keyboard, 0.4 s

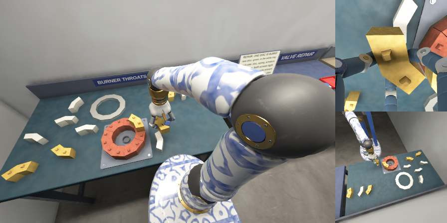R -33 506 342, -1 100 1, -99 -1 17, 40, tips 0 -27 145, 28 15 146, -22 12 145. Base. Camera 653, 0 78 62, 100 0 0

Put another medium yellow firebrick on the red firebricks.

> a22 r14 s15 e17 x15
